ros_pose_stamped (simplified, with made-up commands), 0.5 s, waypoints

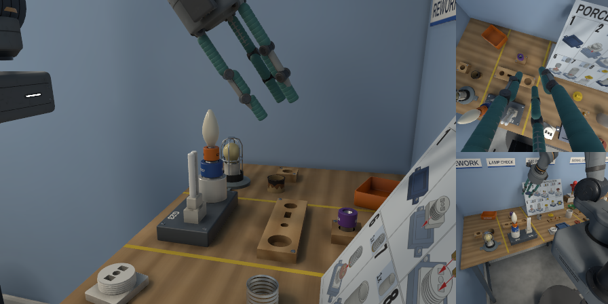R 608 90 262, 52 16 -84, 75 -54 37, 44. Camera 687 -436 326, -27 93 -26, 96 27 -2
pose: {position: {x: 0.6083, y: 0.0897, z: 0.2616}, orientation: {x: 0.833, y: 0.474, z: 0.278, w: 0.065}}
gripper: {position: 0.0439}

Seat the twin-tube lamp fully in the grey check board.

pose: {position: {x: 0.6239, y: 0.0836, z: 0.2661}, orientation: {x: 0.831, y: 0.472, z: 0.285, w: 0.076}}
